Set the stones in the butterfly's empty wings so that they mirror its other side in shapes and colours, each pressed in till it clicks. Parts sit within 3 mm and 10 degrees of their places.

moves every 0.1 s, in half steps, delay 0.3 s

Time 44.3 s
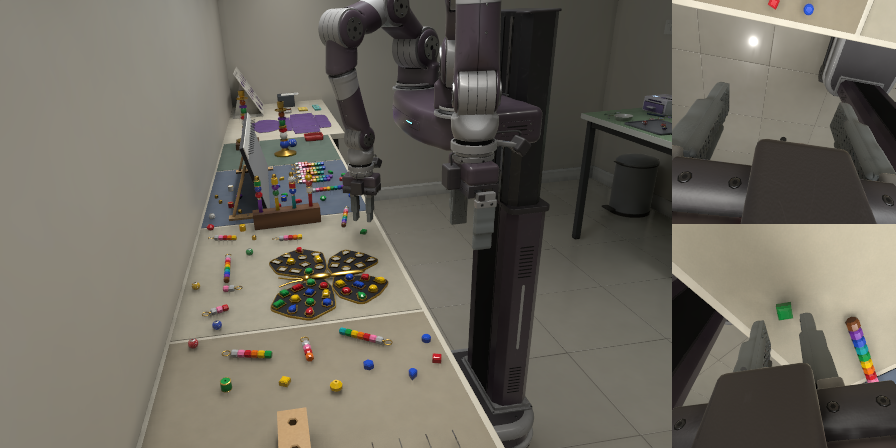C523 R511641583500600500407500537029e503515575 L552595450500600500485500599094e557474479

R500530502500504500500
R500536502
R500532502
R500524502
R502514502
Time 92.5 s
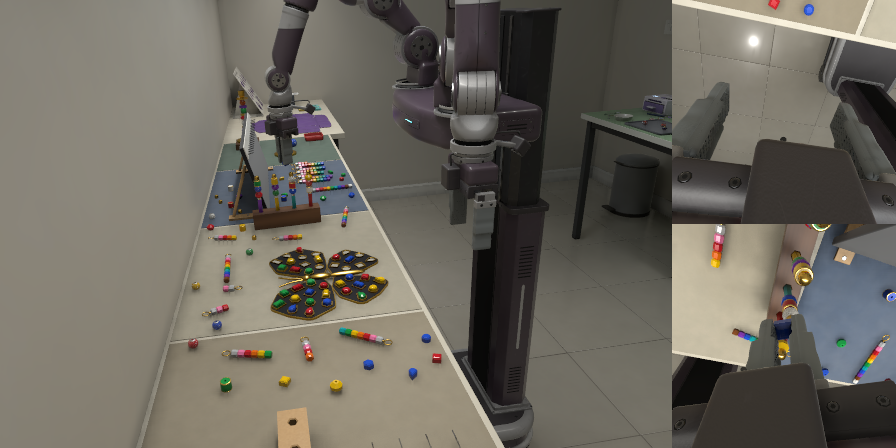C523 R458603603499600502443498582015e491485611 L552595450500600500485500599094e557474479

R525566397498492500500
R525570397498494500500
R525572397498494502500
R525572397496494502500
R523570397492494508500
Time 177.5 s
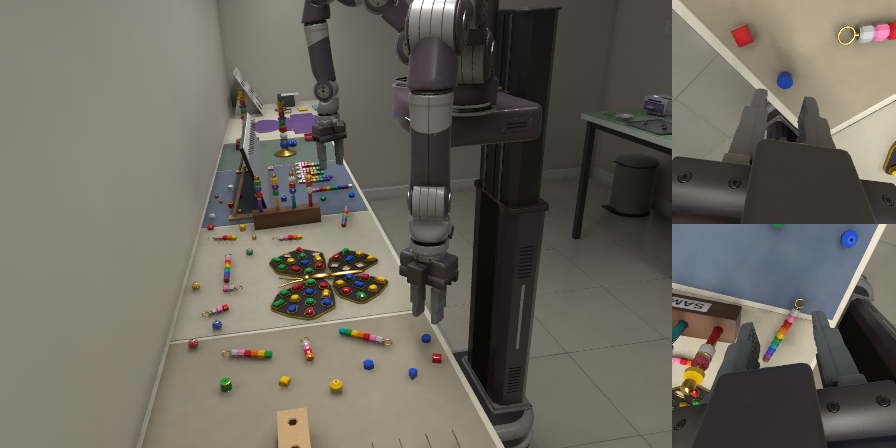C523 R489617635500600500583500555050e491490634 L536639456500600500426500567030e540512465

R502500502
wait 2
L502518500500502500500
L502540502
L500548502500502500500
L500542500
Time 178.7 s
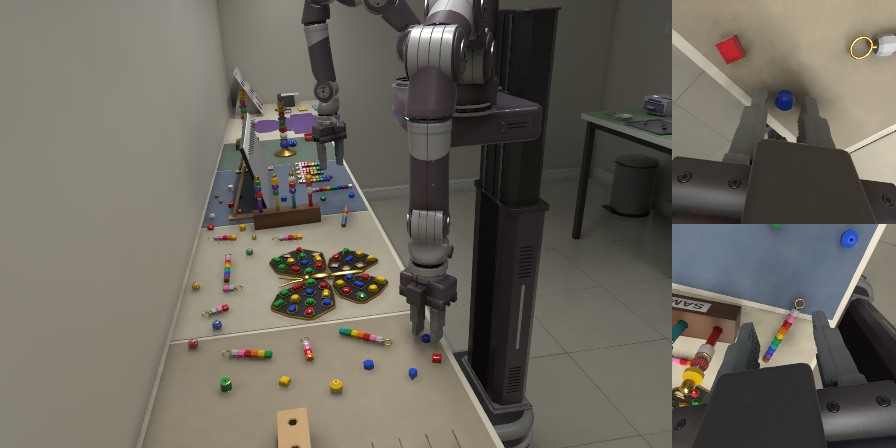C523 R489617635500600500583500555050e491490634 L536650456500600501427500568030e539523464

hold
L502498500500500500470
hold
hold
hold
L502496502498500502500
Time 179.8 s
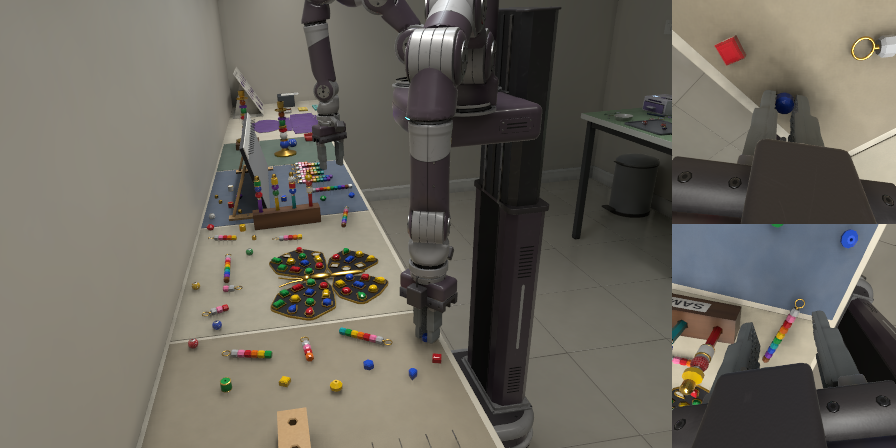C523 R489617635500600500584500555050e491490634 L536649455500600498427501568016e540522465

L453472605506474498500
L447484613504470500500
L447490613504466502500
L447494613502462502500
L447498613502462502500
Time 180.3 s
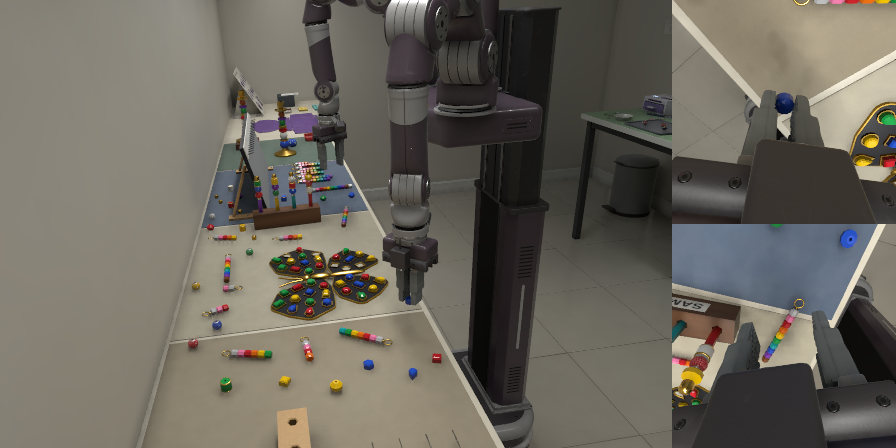C523 R490617635500600500583500555050e492490634 L528637473500600499419501558016e532511479

L445502613502464502500
L445508613504464502500
L447512611504466502500
L449516605504472502500
L456518591502478502500
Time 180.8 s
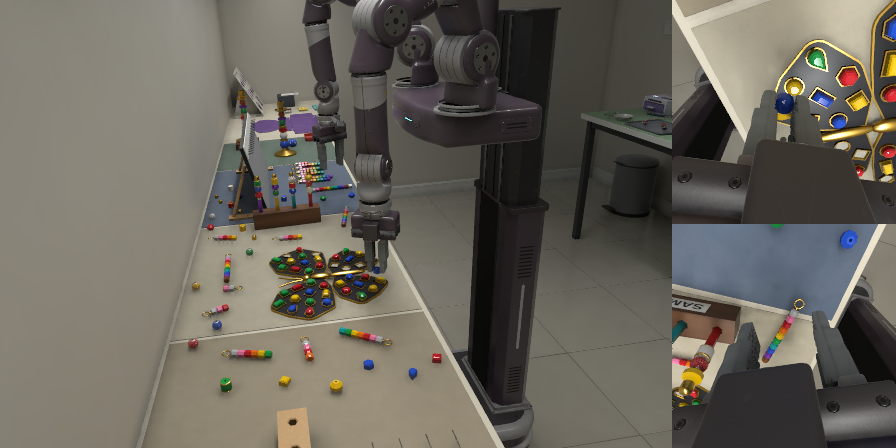C523 R490617635500600500583500555050e492490634 L513637503500600498404501528016e520510507

L464520573502486502500
L479524543502492502500
L494526516
L500518502
L502506500502500500500
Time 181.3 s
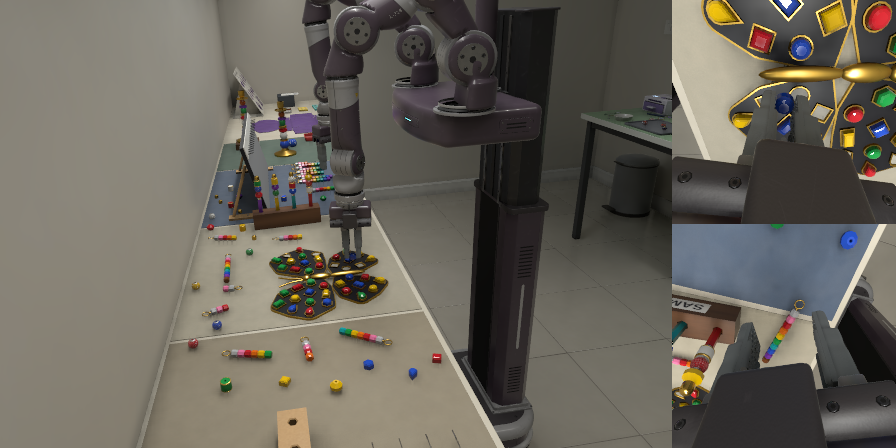C523 R489617635500600500583500555050e492490634 L501641529500600499400500505016e510515529

hold
hold
L494498496
L488500494
L490500494
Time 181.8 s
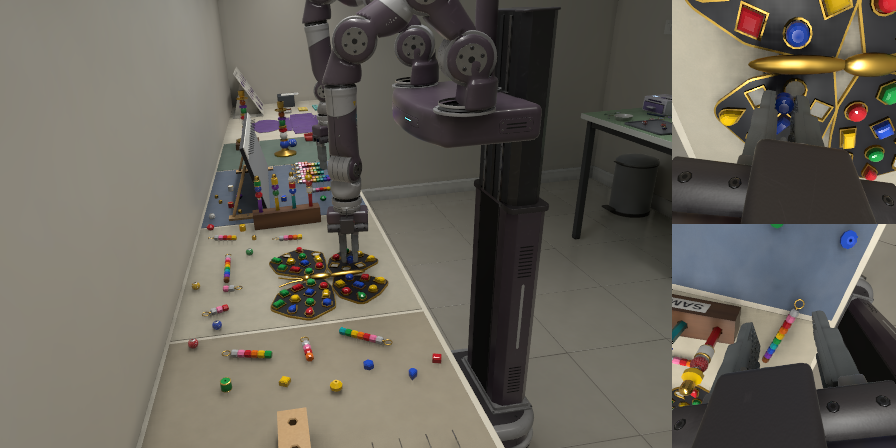C523 R490617635500600500584500555050e492490634 L500645531500600500400500504016e510519530

L494500496
L498498498
hold
hold
hold
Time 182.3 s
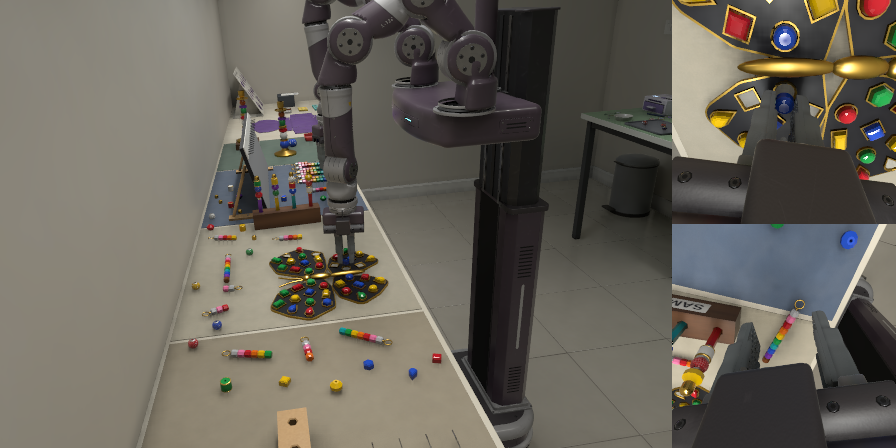C523 R489617635500600500584500555050e492490634 L497645530500600500400500504016e507519529

L502506498
L502514498
L502516500
L502512500
L502508500
L502506500
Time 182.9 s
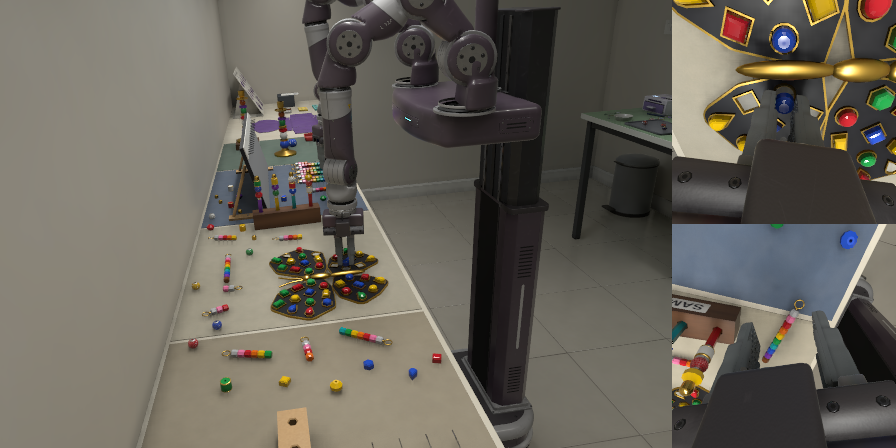C523 R489617635500600500584500555050e492490634 L497647530500600500400500504016e507520529

hold
L502502498
hold
hold
L502502500500500500510
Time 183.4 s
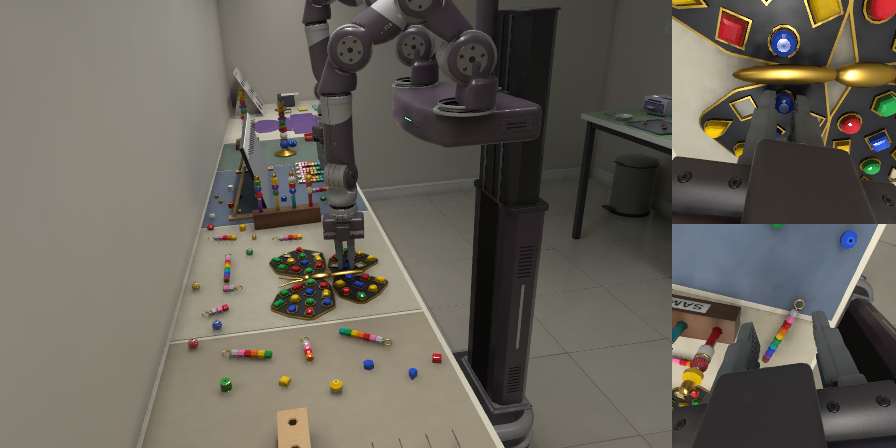C523 R490617635500600500583500555050e492490634 L497649530500600500400500504016e507523529

L502502500500500500506
hold
hold
L502496500
L502486498
L500478498
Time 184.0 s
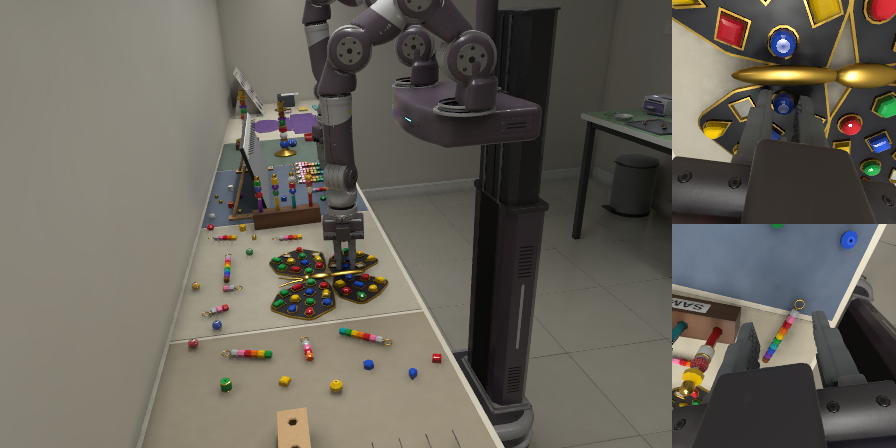C523 R489617635500600500583500555050e492490634 L497650530500600500400500504022e507523529

L486484498
L476494495
L480502496
L490506498
L498514500
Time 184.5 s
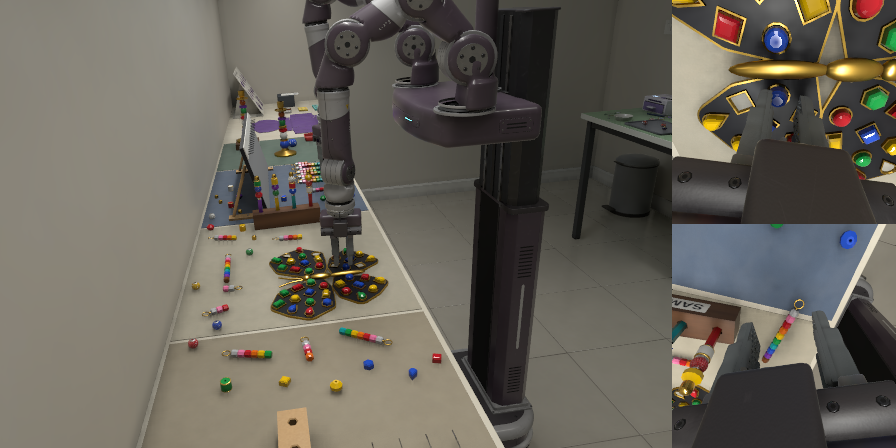C523 R490617635500600500584500555050e492490634 L495647529500600500400500504022e506520529

R504498500 L502520500
L502520500
L502518500
L502510500
L502502500
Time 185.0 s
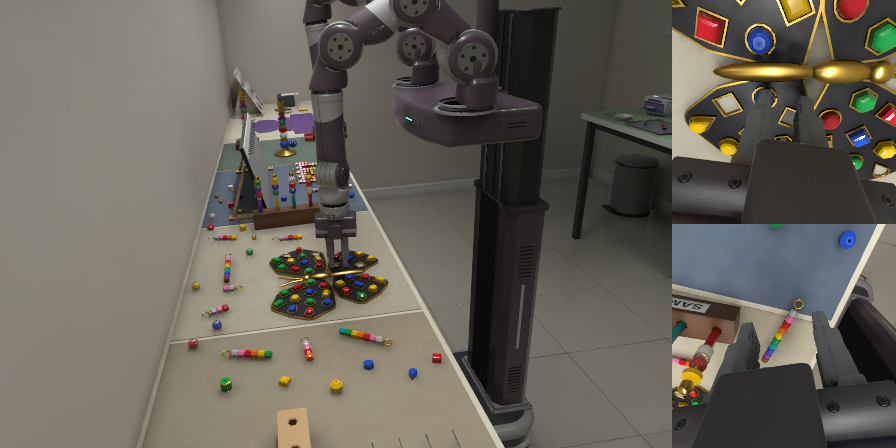C523 R490617635500600500583500555050e492490634 L493648529500600500400500504022e502521529

L502500500
hold
hold
hold
L502482500506500500508
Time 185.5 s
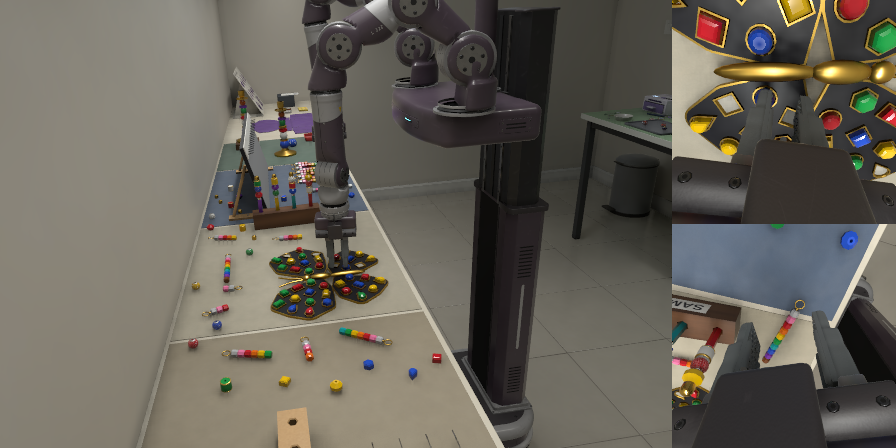C523 R489617635500600500583500555050e492490634 L493648529501600500400501504022e502521529

L504462494510500498500
L511458456510500492500
L518464414508498486500
L523472387506496492500
L521480376502494500500
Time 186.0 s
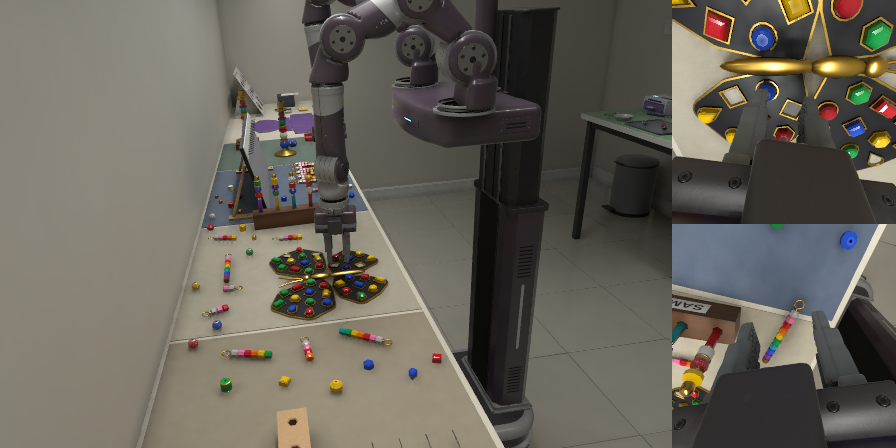C523 R489617635500600500583500555050e492490634 L493642528501600505400501504030e503517526

L521486372498492506500
L523490373492490508500
L523494371488490506500
L521498376486492504500
L516502406488494502500
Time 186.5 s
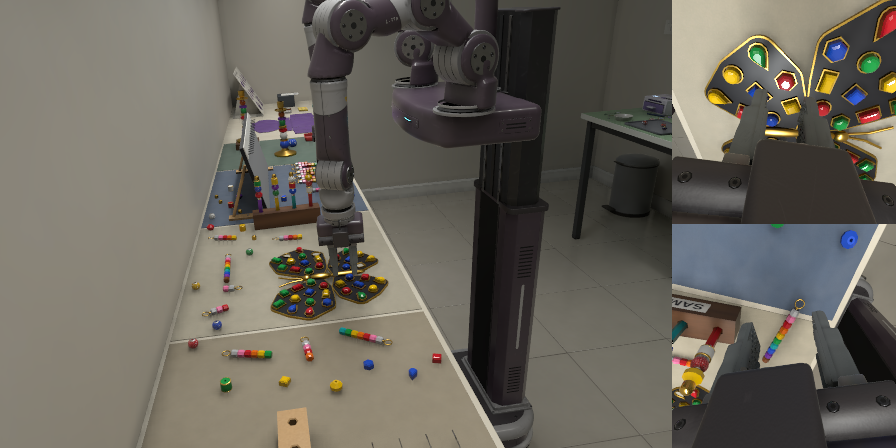C523 R489617635500600500583500555050e492490634 L498637496503600508400503499030e504510498

L512502438
L509502458498498500500
L511502464498496500500
L511502462
L511502458498498498500
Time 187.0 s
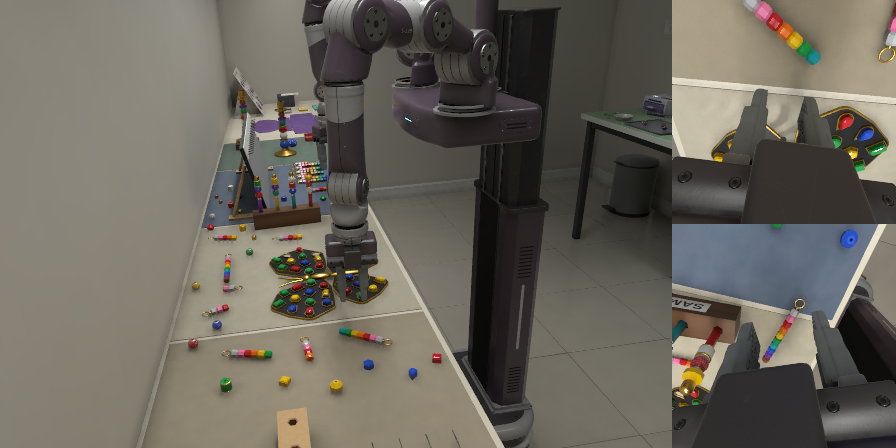C523 R489617635500600500584500555050e492490634 L501636471499600501400499494030e510509478

L512504432498496498500
L516508400498494498500
L519510394500494500500
L518510408500496500500
L511514440
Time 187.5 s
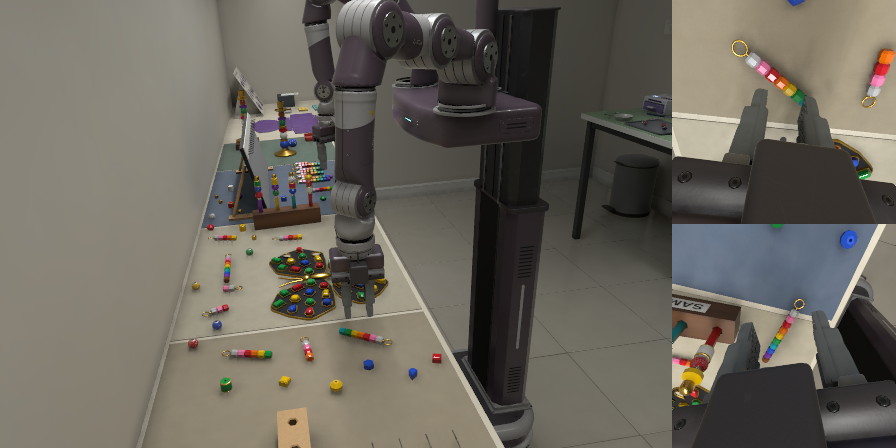C523 R489617635500600500583500555050e492490634 L504637456500600500400500490030e515512470

L505518472
L500514492
hold
hold
hold
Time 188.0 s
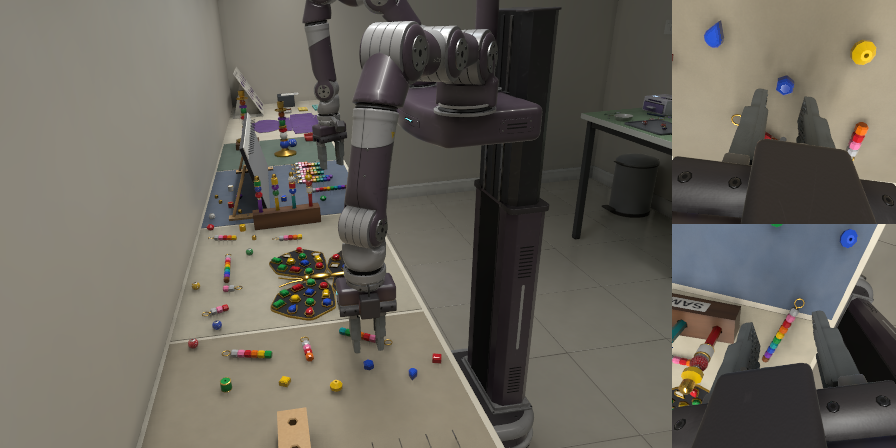C523 R490617635500600500584500555050e492490634 L507642438500600501401500488030e523520462

hold
L502512500
L502528500
L502534500
L500530500
L502520502
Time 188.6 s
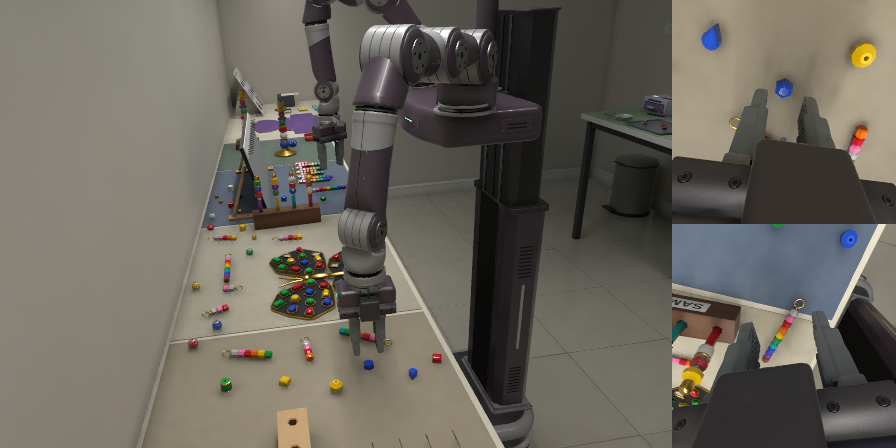C523 R490617635500600500583500555050e492490634 L507643438500600500401500488030e523522462

L502510502
L502504502
hold
hold
hold
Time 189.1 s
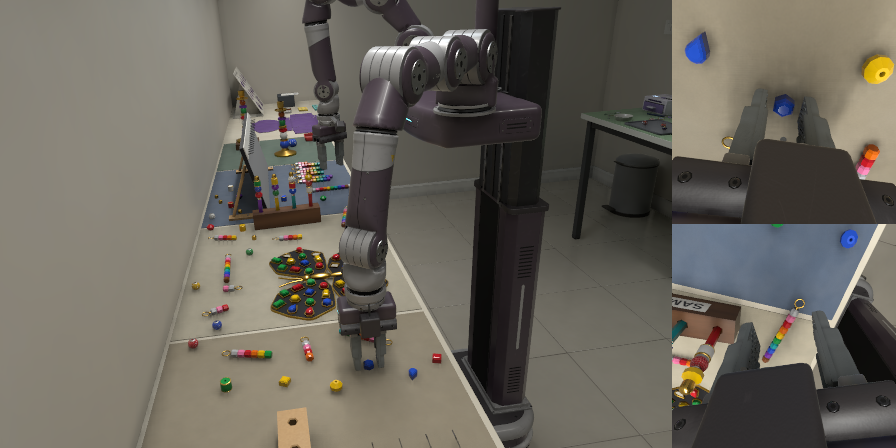C523 R490617635500600500583500555050e492490634 L507651438500600501401500488030e523529461

hold
L502496502
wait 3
L502498502500500500470
hold
hold
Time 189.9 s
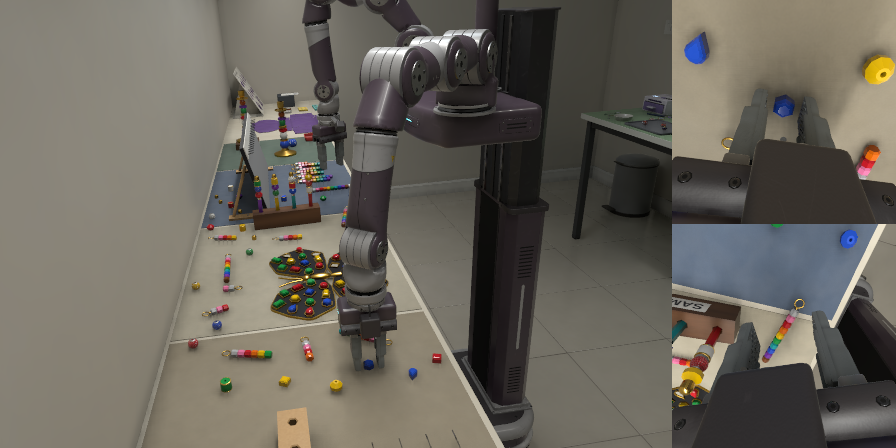C523 R490617635500600500584500555050e492490634 L507651438500600500401500488030e523529461

hold
L500486502
L500466502
L492452520
L477444551
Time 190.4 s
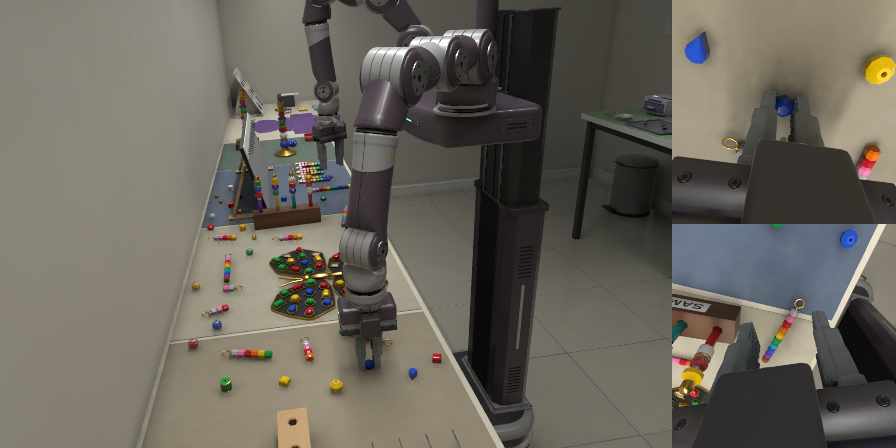C523 R490617635500600500584500555050e492490634 L507650438500600501401500488016e523529461

L462450581500498500500
L451466605500496500500
L449480617502496500500
L451486623502496500500
L457490623504494498500
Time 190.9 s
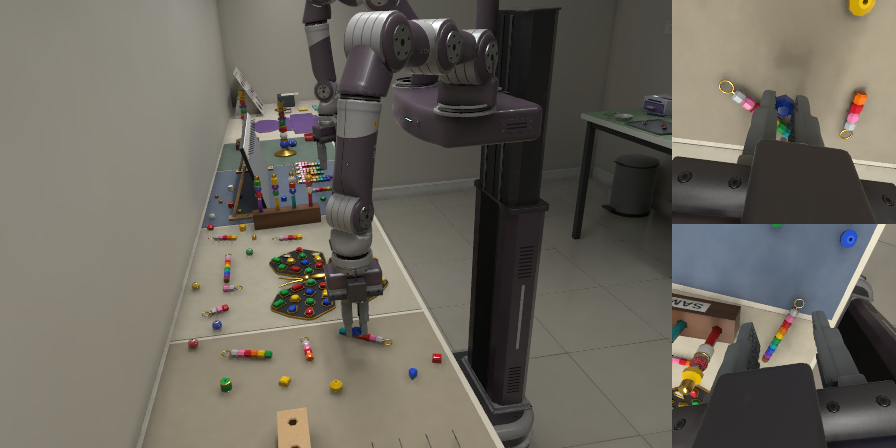C523 R490617635500600500583500555050e492490634 L500639450500600499401500487016e517516467

L461492625504494494500
L463494627504494494500
L467498629502494494500
L471500627502492496500
L475504627500494496500
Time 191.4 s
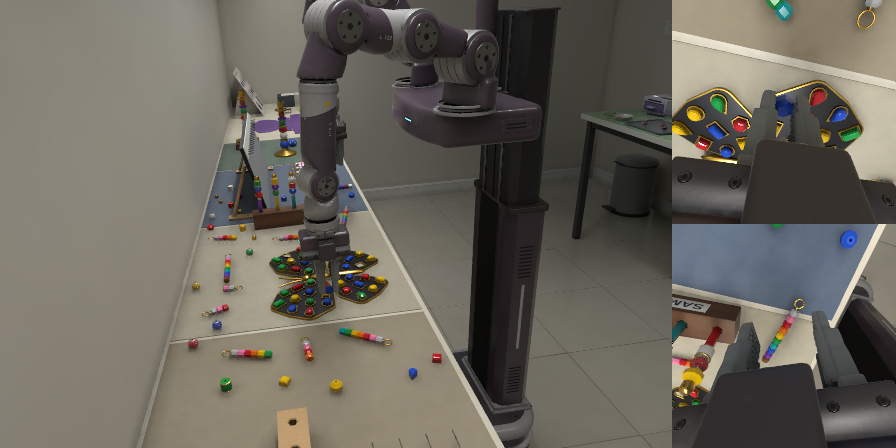C523 R490617635500600500583500555050e492490634 L488636483503600501402503482016e501510487

L481506630500494498500
L483508630498494500500
L487512628498494502500
L489514628500496504500
L491516618502496506500
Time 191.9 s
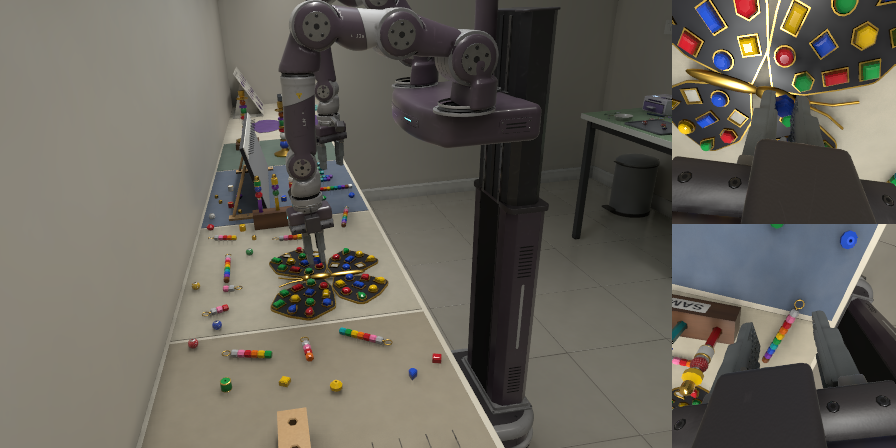C523 R489617635500600500583500555050e492490634 L481637518506600500403506476016e490510516

L495516602502496510500
L498520572502498510500
L499526536
L500524512
hold
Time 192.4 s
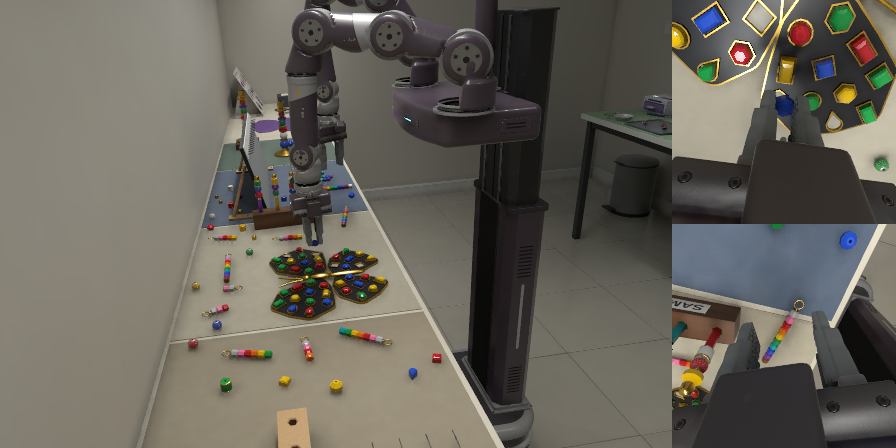C523 R489617635500600500584500555050e492490634 L478641548501600499404501472016e490514544

L500502498
hold
hold
L504506498
L504514496
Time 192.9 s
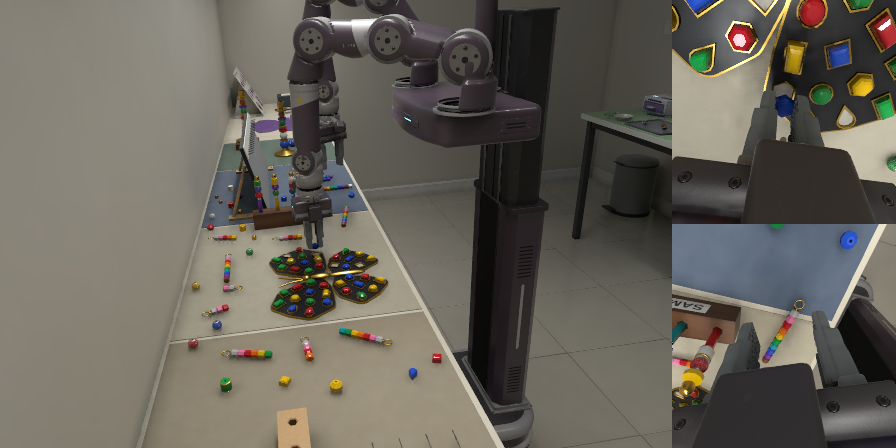C523 R489617635500600500584500555050e492490634 L478645551500600500404500472016e490518548

L504518496
L502514498
L502510500
L502508500
hold
hold
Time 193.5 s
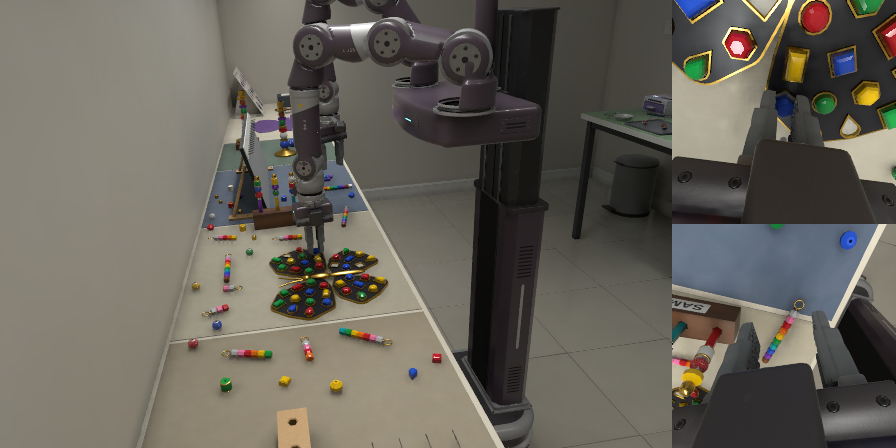C523 R489617635500600500584500555050e492490634 L478648551500600500404500472016e489522548

hold
L502502498500498500510
L502502498500498500506
hold
hold
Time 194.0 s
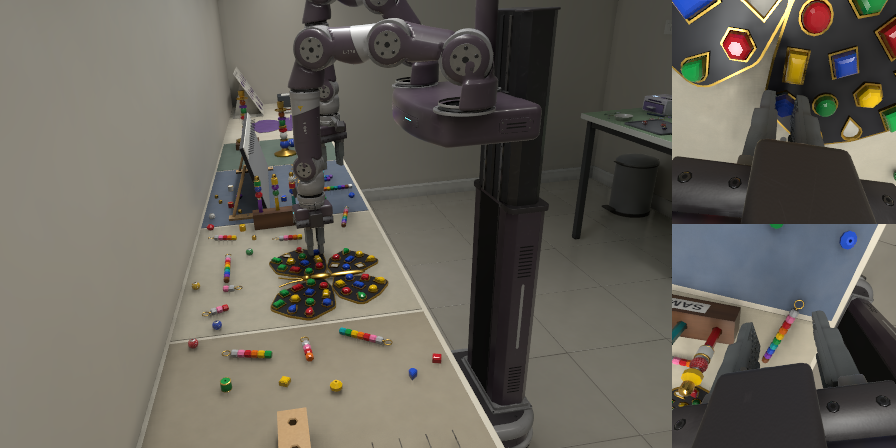C523 R490617635500600500583500555050e492490634 L478649551500600500404500472016e489523548

L502492500
L502480500
L510478502
L526488505
L528498505
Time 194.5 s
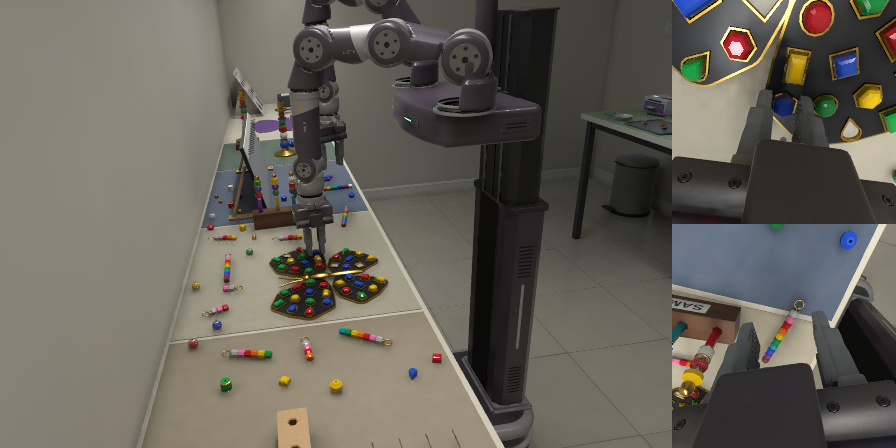C523 R489617635500600500584500555050e492490634 L478649551500600500404500471022e489523548

L518504502
L508512500
L502522500
L502524498
Re498500500 Le510526496
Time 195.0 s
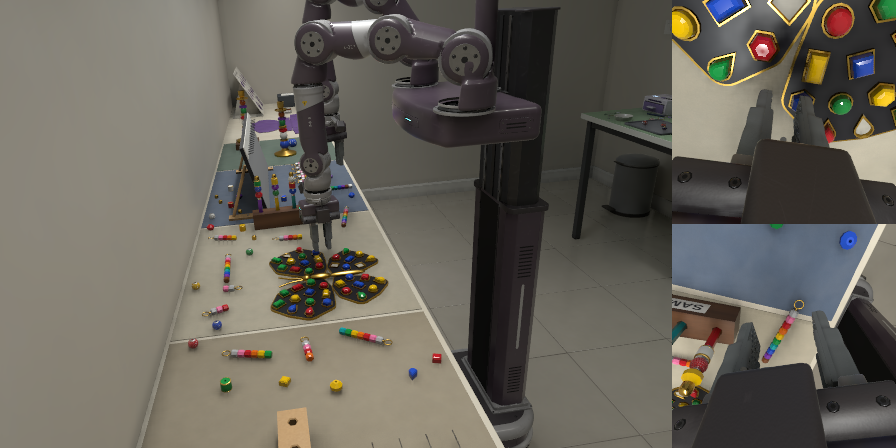C523 R490617635500600500584500555050e492490634 L482647552500600500404500471022e490520549

L502516498
L502506498
L502500498
hold
hold
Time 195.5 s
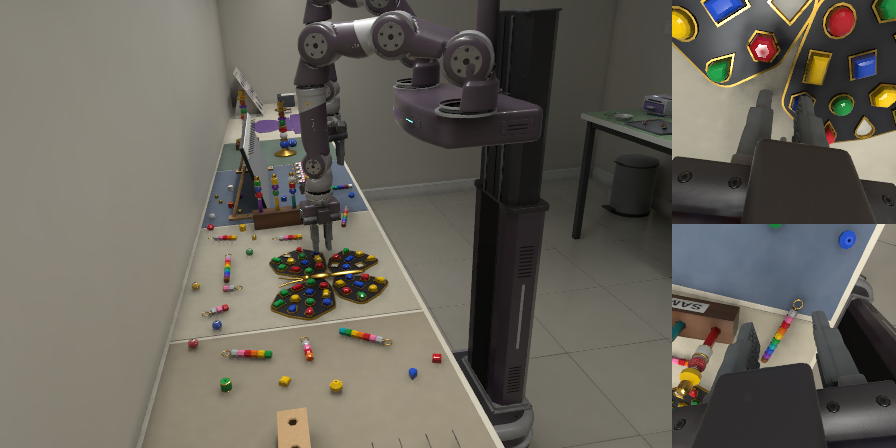C523 R490617635500600500583500555050e491490634 L482648552499600500404499471022e491521549

hold
L502500498
L502490498500502500514
L502472496
L507462472500506496500
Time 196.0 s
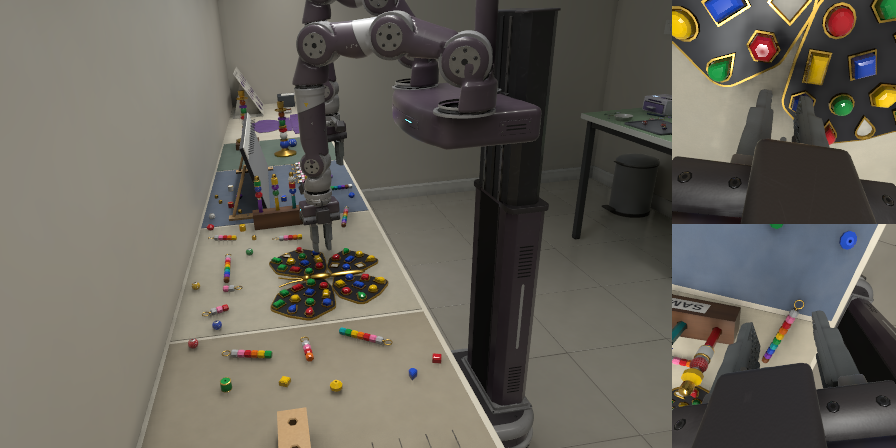C523 R490617635500600500584500555050e492490634 L482648552500600500404500471023e491521549

L516464432498518486500
L520472400500532484500
L523480383504542488500
L527484377508550492500
L531486379510556494500
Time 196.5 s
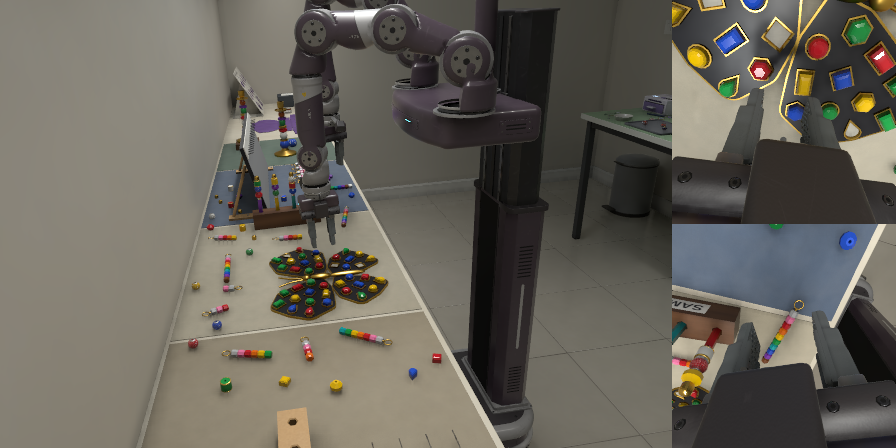C523 R490617636500600500584500555050e492490634 L484640543505600499402505481037e491514543

L533488381510560498500
L535492381510564500500
L537494381510568504500
L537496381510572506500
L541498381508572508500
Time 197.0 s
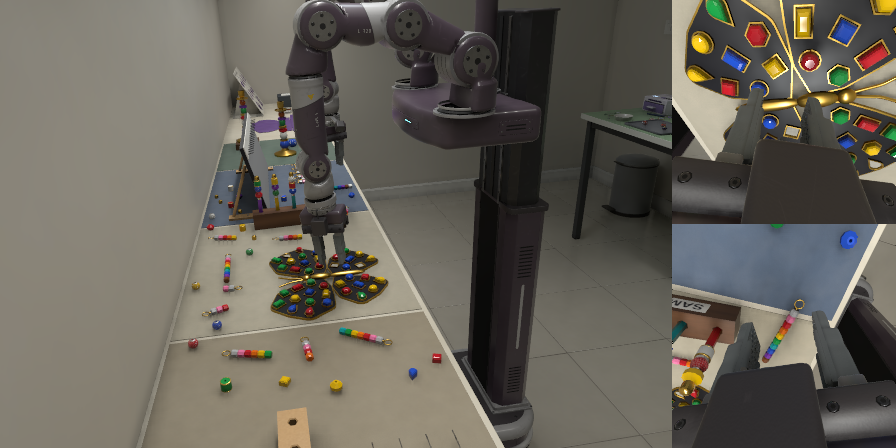C523 R489617635500600500583500555050e492490634 L491637510511599504405509531037e493510513

L543500383504572510500
L545500383500572512500
L547502383498570512500
L551504383496568510500
L555506385494564508500
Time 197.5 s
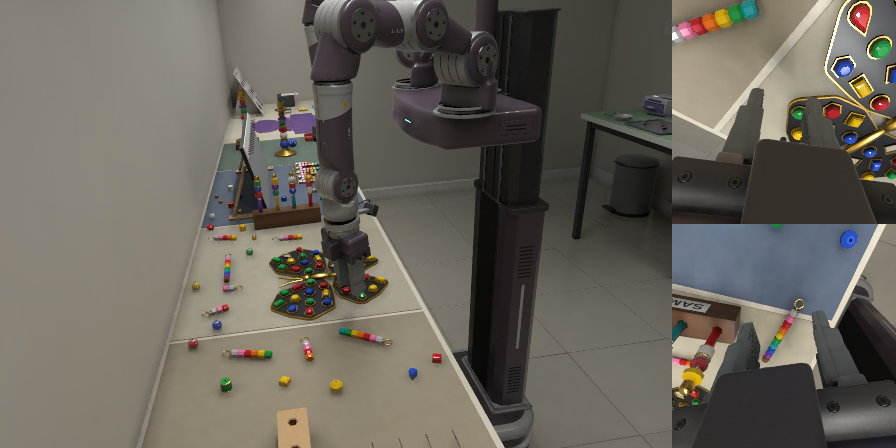C523 R490617635500600500583500555050e492490634 L502636478506600506445499583037e506510484

L557506385492558506500
L561508389494552504500
L558508401498542502500
L552506415498532500500
L537510441498522498500
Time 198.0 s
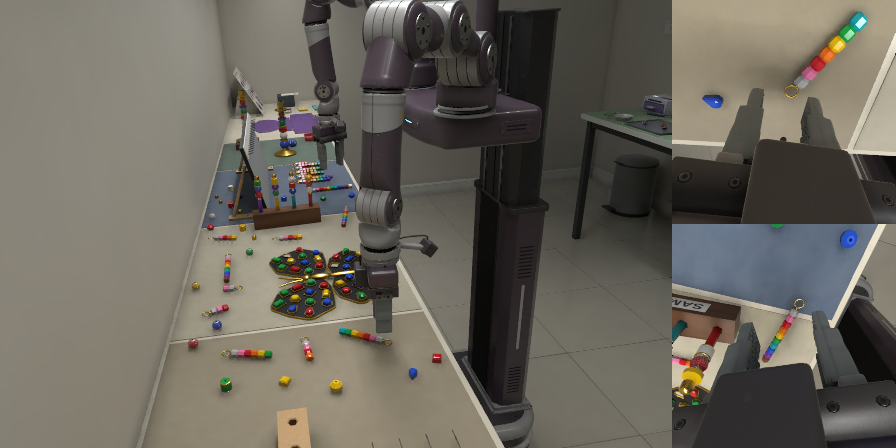C523 R490617635500600500584500555050e492490634 L516638447500600501500499600037e524512464

L521518469
L508518488498504500500
L504508496
L502500500498500500500
hold
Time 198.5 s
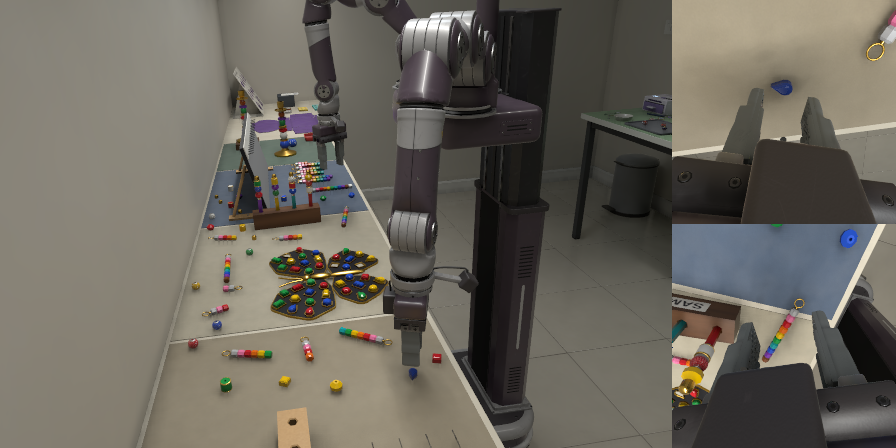C523 R490617635500600500584500555050e492490634 L525642431500600501521499598037e536519456

hold
L500512502
L500526504
L500532504
L502530502
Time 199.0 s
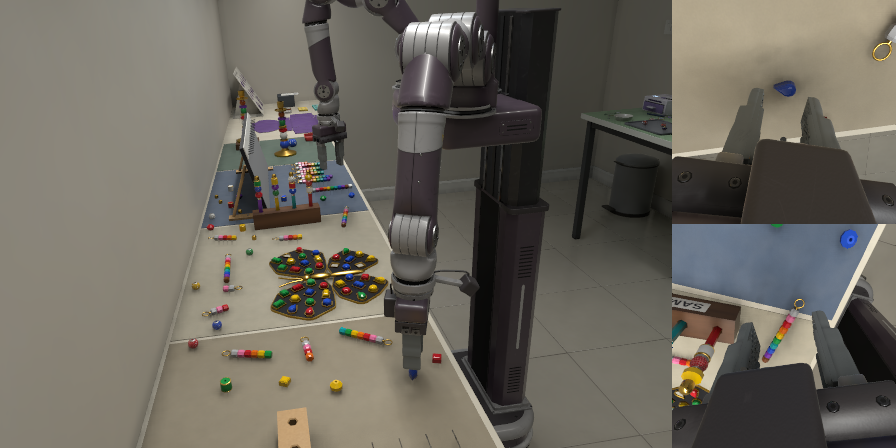C523 R490617635500600500583500555050e492490634 L525643430500600500522500598037e537521456

L502520502
L502510502
L502504502
hold
hold
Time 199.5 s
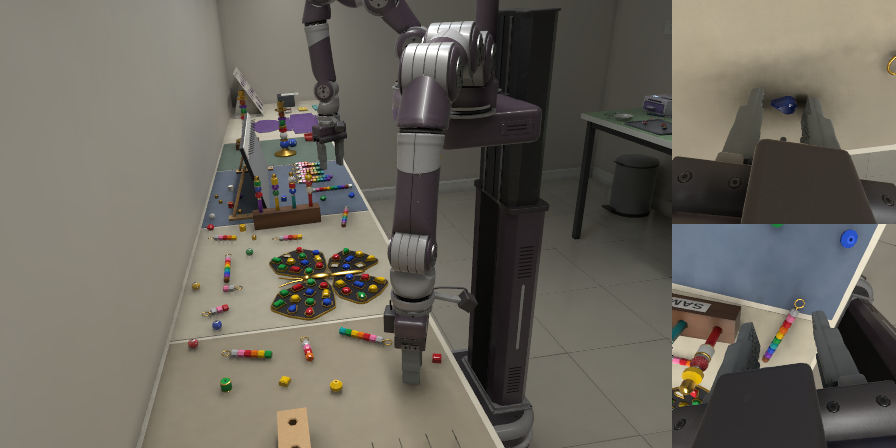C523 R490617635500600500583500555050e492490634 L525650430500600500522500598037e536528455

hold
L500496502500500500483
hold
hold
L502498502
L502488502
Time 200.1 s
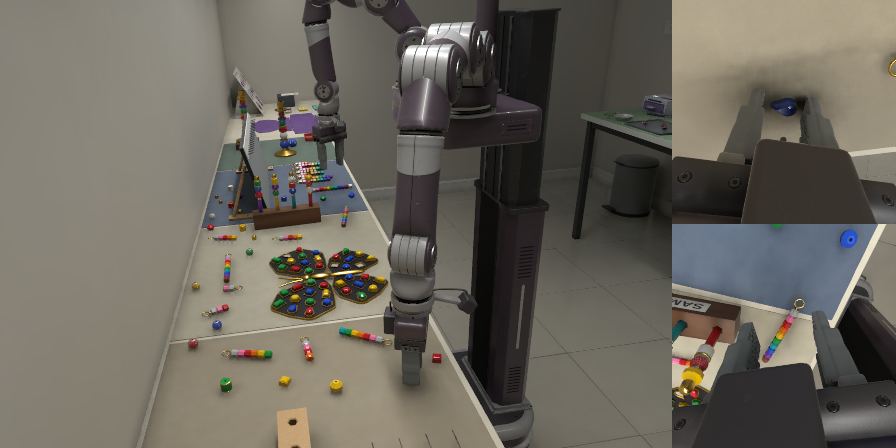C523 R490617635500600500584500555050e492490634 L525651430500600500522500598023e536529455

L502470502
L490454516500498500500
L471446539500494500500
L450452565500488500500
L434468582500484500500
